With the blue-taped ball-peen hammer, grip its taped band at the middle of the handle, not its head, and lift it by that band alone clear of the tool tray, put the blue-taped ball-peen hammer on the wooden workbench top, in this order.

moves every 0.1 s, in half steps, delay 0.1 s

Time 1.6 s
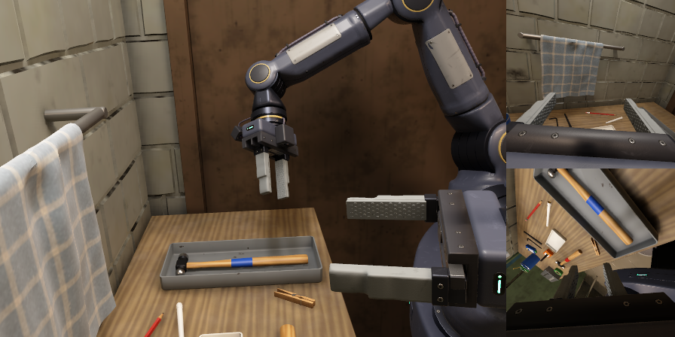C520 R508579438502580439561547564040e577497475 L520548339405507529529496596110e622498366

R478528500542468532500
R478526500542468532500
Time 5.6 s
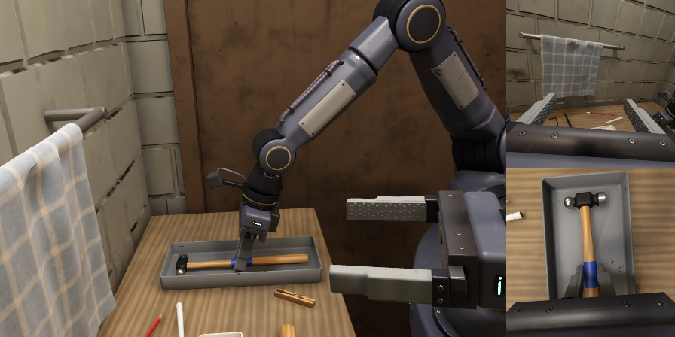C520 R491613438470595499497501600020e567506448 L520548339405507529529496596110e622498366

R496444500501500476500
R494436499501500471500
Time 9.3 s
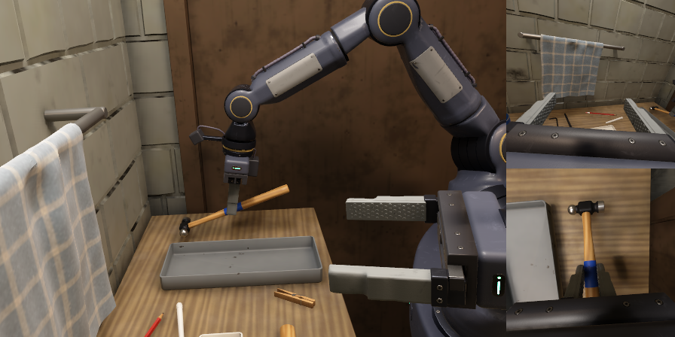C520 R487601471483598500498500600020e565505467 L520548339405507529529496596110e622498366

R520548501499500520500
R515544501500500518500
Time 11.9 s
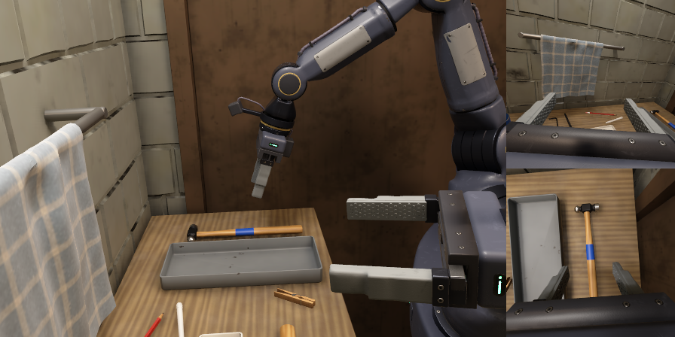C520 R500588471468595500498499600070e586492469 L520548339405507529529496596110e622498366

hold
hold
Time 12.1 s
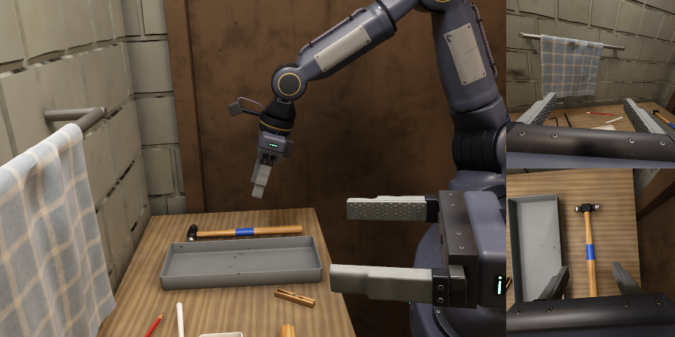C520 R500588471468595500498499600070e586492469 L520548339405507529529496596110e622498366

hold
hold
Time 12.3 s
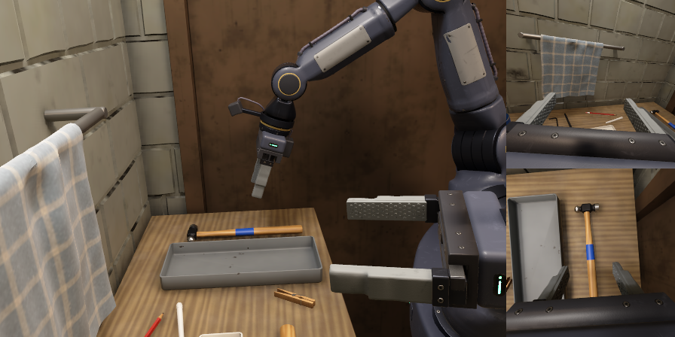C520 R500588471468595500498499600070e586492469 L520548339405507529529496596110e622498366

hold
hold
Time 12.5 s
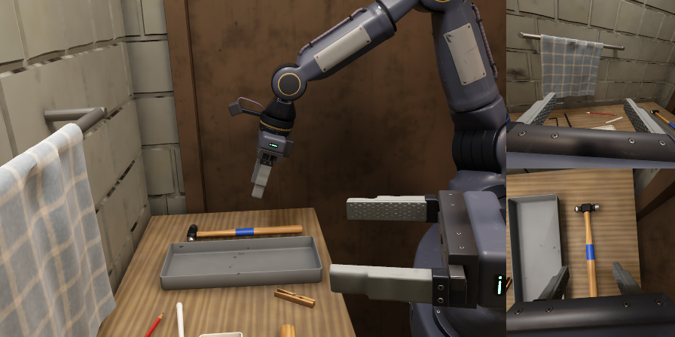C520 R500588471468595500498499600070e586492469 L520548339405507529529496596110e622498366

done
